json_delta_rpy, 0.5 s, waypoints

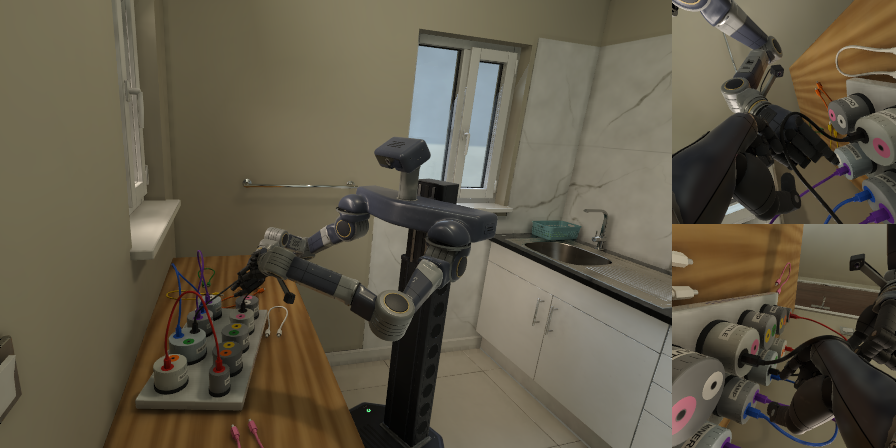R 534 -230 974, 80 -19 -57, 23 97 0, 19, tips 15 23 124, 15 71 126, 7 44 74, -10 40 66, -21 39 60. L 523 -174 1046, 45 -76 -47, 86 52 -1, 16, tips 17 -25 107, 17 -69 109, 7 -44 74, -10 -40 66, -21 -39 59. Base. Camera 983 810 1504, -61 -75 -26, -79 61 6

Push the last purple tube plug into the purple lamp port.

{"right": {"position": {"x": 2.9, "y": -8.5, "z": 2.9}, "rotation": {"roll": -0.1, "pitch": -0.3, "yaw": 0.3}, "thumb": {"thumb_x": 0.2, "thumb_y": 0.6, "thumb_z": 0.4}, "index": {"index_x": 0.0, "index_y": -0.2, "index_z": 0.0}, "middle": {"middle_x": 0.0, "middle_y": 0.1, "middle_z": 0.1}, "ring": {"ring_x": 0.5, "ring_y": 0.0, "ring_z": 0.0}, "little": {"little_x": 0.6, "little_y": 0.1, "little_z": -0.5}}, "left": {"position": {"x": -4.0, "y": 7.8, "z": 4.9}, "rotation": {"roll": 0.1, "pitch": -0.2, "yaw": 0.2}, "grip": 0.16, "thumb": {"thumb_x": 0.2, "thumb_y": 0.5, "thumb_z": -0.2}, "index": {"index_x": 0.0, "index_y": 1.0, "index_z": -1.8}, "middle": {"middle_x": 0.0, "middle_y": 0.0, "middle_z": 0.1}, "ring": {"ring_x": 0.0, "ring_y": 0.0, "ring_z": -0.1}, "little": {"little_x": -0.3, "little_y": -0.1, "little_z": -0.7}}, "base": {"forward": 0.2, "left": 0.0, "turn_left": 0.0}}
